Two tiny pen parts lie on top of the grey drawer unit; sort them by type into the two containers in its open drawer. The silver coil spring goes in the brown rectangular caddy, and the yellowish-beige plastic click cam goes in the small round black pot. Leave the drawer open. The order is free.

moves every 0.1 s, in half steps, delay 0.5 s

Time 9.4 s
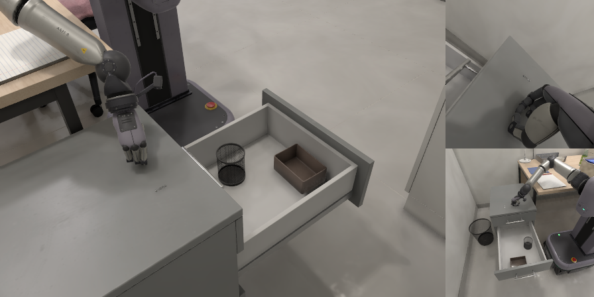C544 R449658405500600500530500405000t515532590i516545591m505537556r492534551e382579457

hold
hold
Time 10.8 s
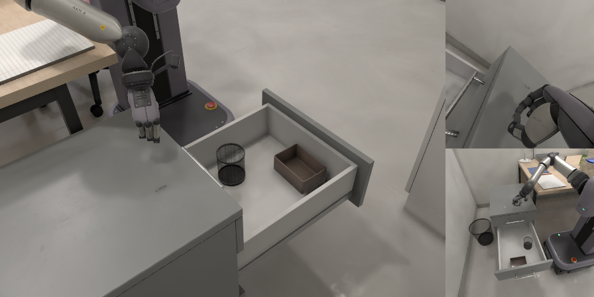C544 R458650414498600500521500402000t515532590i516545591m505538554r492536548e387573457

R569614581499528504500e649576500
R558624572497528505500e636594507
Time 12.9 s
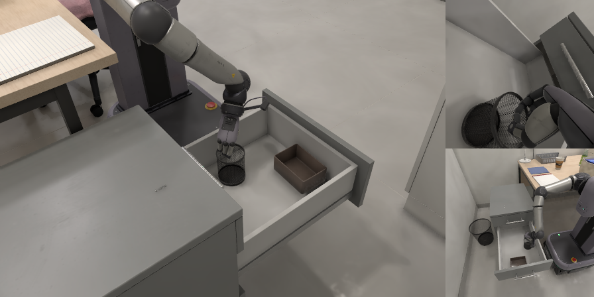C544 R494706456489599500477497403000t515532590i516544592m505538554r492536548e455608462

Rm500500505r500499504
Rm500499506r500498505
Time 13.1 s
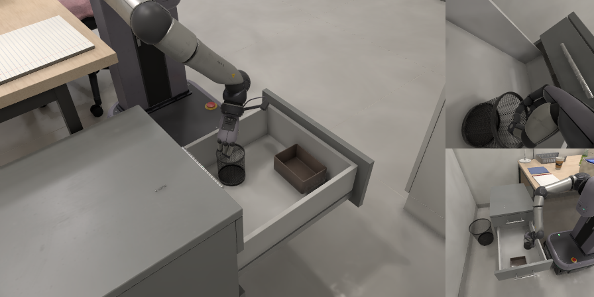C544 R494706456489599500478497403000t515532590i516545592m505538554r492536548e455608462

Rm500500505r500499504
R499494498r500500503
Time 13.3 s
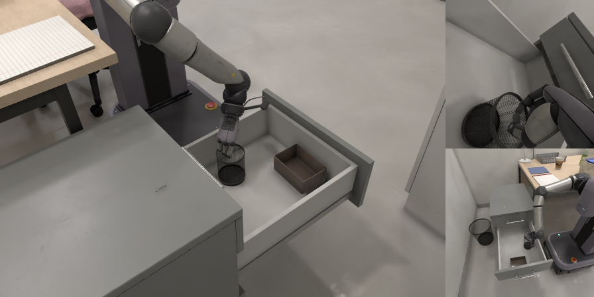C544 R494706456489599500478497403000t515531590i516545592m505538554r492536548e455608462

R496478486r500500502
R495456472m500500501
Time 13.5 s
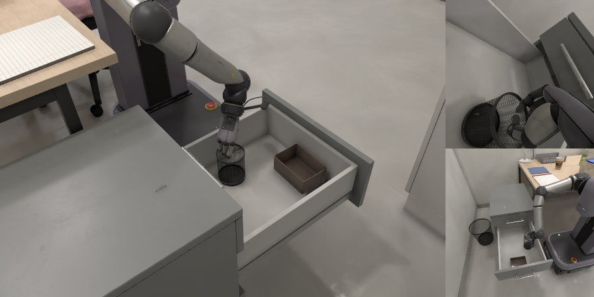C544 R494706456489599500478497403002t515528590i516549592m505537555r492535549e455608462

R490430455500496500500
R485408444500490500500
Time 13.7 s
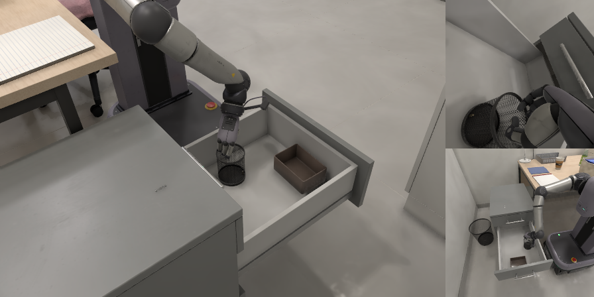C544 R494706456489599500477497403006t515526590i515553592m505537559r492534552e455608462

R481388437501480498500e436404461
R476374434501470498500e418396462
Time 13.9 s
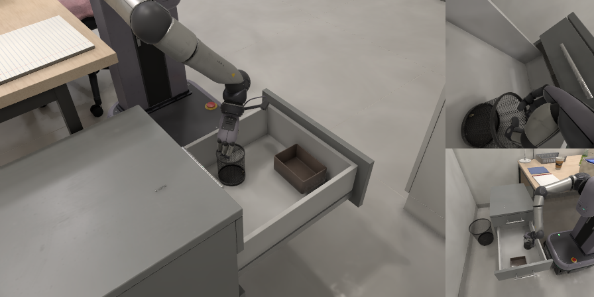C544 R494706456489599500477497403007t515525590i515553592m505537561r492534554e455608462

R474368434503462495500e400392466
R472366433503456495500e390396475
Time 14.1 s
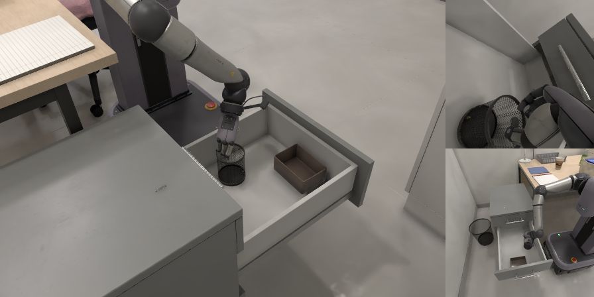C544 R493703454489599500478497403007t515525590i515553592m505537562r492534555e454606461

R468370428503454495500e378406483
R464378418502452493500
